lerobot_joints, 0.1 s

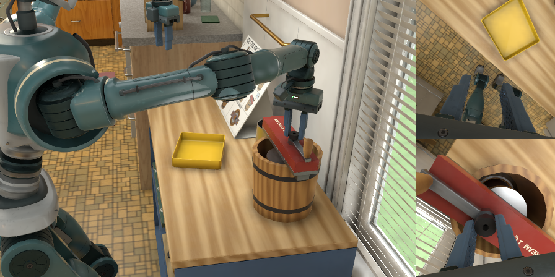R joints 104 27 -112 59 -71 83 -6, 601 -222 249, 0 0 -100, -57 82 0, 26. L joints 138 46 -125 101 -59 88 -124, 440 245 379, 1 0 -100, 20 -98 0, 40. Torso joints 412. Base. Camera -88 -1065 786, 41 79 -46, 89 -46 1
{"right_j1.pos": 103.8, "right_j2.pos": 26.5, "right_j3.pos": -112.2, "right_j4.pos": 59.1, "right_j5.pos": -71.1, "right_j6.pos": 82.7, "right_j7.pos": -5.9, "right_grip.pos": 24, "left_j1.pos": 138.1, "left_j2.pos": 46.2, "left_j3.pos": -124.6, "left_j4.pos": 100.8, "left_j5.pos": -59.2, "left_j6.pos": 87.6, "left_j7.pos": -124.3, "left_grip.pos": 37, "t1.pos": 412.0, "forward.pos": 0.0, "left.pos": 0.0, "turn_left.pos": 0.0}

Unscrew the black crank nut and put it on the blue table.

{"right_j1.pos": 102.7, "right_j2.pos": 27.1, "right_j3.pos": -109.7, "right_j4.pos": 59.5, "right_j5.pos": -73.0, "right_j6.pos": 83.8, "right_j7.pos": -32.1, "right_grip.pos": 0, "left_j1.pos": 138.1, "left_j2.pos": 46.3, "left_j3.pos": -124.6, "left_j4.pos": 100.9, "left_j5.pos": -59.2, "left_j6.pos": 87.6, "left_j7.pos": -124.2, "left_grip.pos": 37, "t1.pos": 412.0, "forward.pos": 0.0, "left.pos": 0.0, "turn_left.pos": 0.0}
